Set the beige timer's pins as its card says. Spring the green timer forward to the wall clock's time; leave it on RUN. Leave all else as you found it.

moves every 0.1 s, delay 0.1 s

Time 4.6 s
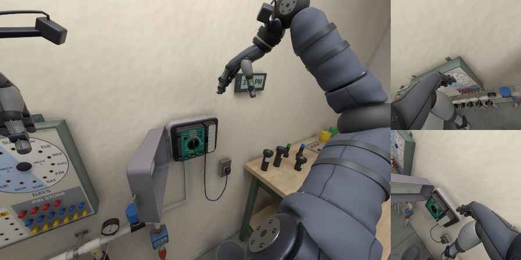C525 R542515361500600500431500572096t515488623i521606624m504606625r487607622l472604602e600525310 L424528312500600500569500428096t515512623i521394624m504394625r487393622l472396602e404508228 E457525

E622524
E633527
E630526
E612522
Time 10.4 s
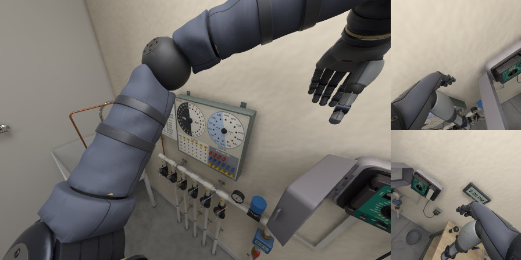C531 R639513205500600500561500579096t515488623i521606624m504606625r487607622l472604602e597523141 L573526316500600500439500421096t515512623i521394624m504394625r487393622l472396602e487506323 E538530

hold
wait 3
Li499500500m500504500
Li498500500m500524497r500516501l500505502
Li496500500m501550480r500544493l502529507
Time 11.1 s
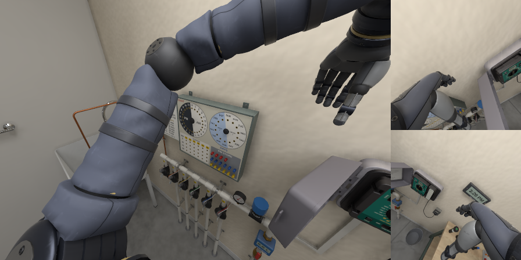C531 R639513205500600500561500579096t515488623i521606624m504606625r487607622l472604602e596523141 L573526315500600500439500421096t515512623i520394624m504403625r488398622l472397603e487506323 E538530

Li495500500m502553457r502561465l506557491
Lm502532458r503545448l507557463
Lm501511476r502517459l504530455
Lm500502492r501503483l500506469
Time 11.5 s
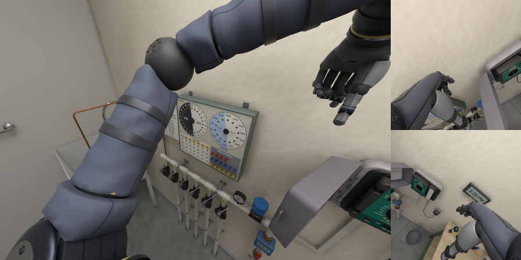C531 R639513205500600500561500579096t515488623i521606624m504606625r487607622l472604602e596523141 L573526315500600500439500421071t515512623i515396624m506456580r490460573l479463572e487506323 E538530

Lm500501495r500500497l500500491
Lr500500496l501499496
Ri499500500m500496500
Ri497500500m500476497r500484501l500495502 Lr500500498l501500498
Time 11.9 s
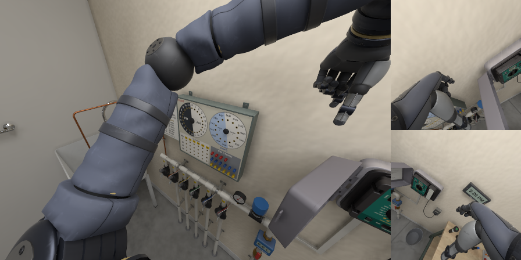C531 R639513205500600500561500579096t515488623i521606624m504605625r487607622l472604602e596523141 L573526315500600500439500421071t515512623i515396624m506457575r490460567l479461560e487506322 E538530

Ri496500500m501450480r500456492l502471507 Lr500500499l500500499
Ri496500500m502447456r502439465l506443491
Ri497500500m502468458r503455448l507443463
Rm501489476l504470455
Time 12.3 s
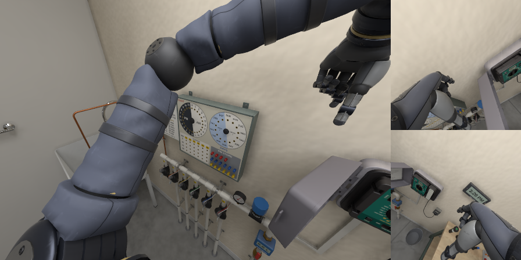C531 R639513205500600500561500579073t515488623i516605624m506546585r489542587l478544592e596523141 L573526315500600500439500421071t515512623i515396624m506457575r490460566l479461559e487506323 E538530

Rl500494469
Rm500499495l500502489
Rt500502501i500498501r500501496l501501496 Lt500498501i500502501
R501503505501498500500t500510501i500489501l501500498 L497502499499502498500t500489501i500511501
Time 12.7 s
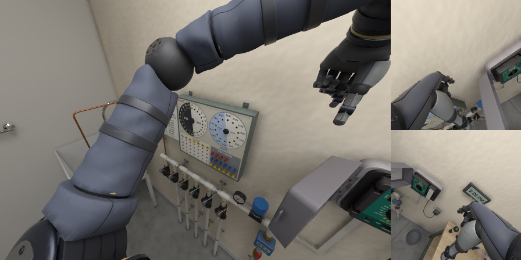C531 R639513205500600500561500579071t515488623i515604624m506543575r490540569l479539561e596523141 L573526315500600500439500421070t515512623i515397625m506457575r490460566l479461559e487506323 E538530

R504506511502496499500t500512501i500488501 L494505499497506496500t500488501i500512501
R505509516503494499500t500513501i500488500 L495509501495509494500t500487501i500511500
R506511520504493499500i500489500 L498512504493511491500i500510500
R508515523505493498500i500488500 L499513505493513490500i500511500
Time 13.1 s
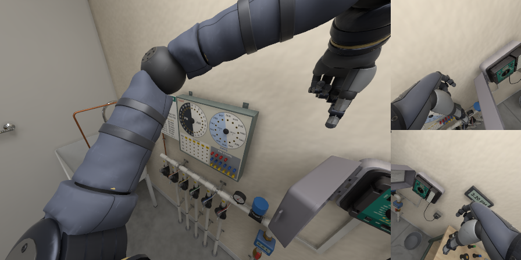C531 R641516211501600504555496584047t515504626i515587626m506543575r490540566l479539560e600526142 L572529315509599493429501429046t515496626i515413626m506457575r490460566l479461559e481512330 E538530

R509517524505492498500t500503498i500489500 L499513505493513489500t500497498i500511500
R509519524506492498500t500508499i500488500 L499512504494513488500t500492499i500511499
R509520523507492497500t500510500i500488500 L498512504495513487500t500490500i500512500
R509522522507493497500t500511500i500489500 L497512505496512487500t500489500i500511500
